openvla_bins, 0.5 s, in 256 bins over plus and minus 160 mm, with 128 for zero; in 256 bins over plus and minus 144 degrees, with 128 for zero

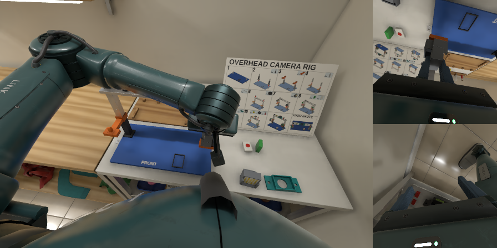R 367 612 658, 1 66 75, -84 41 -35, 110. L 69 18 456, 9 22 97, -98 -14 12, 23. Base. Head 9 49. Camera 1328, 0 -66 -75

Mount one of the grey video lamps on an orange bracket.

128 128 128 128 128 128 255 131 138 137 128 127 127 0 128 128 128 128 128
